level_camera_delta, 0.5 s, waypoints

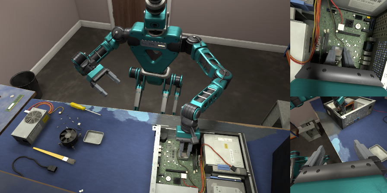R -177 733 730, 74 51 -44, -52 1 -85, 94. L 168 845 432, -5 93 -38, -99 0 12, 23. Camera 914, -1 74 67, 100 1 0

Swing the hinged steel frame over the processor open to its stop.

R500500500 L500502499500500500528
